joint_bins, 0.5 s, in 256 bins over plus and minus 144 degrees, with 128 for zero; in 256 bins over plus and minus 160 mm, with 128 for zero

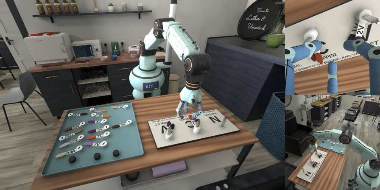R joints -2 50 56 0 68 142, 652 26 135, 0 0 -100, -77 -64 0, 44, tips 0 -30 147, 26 15 147, -26 15 147. Torso joints 309. Base. Camera 1097 -277 567, -83 16 -53, 21 98 -3

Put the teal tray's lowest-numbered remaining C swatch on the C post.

137 125 135 129 124 101 79 128 128 128 128 128 128 128 128 128 128 128 128 128
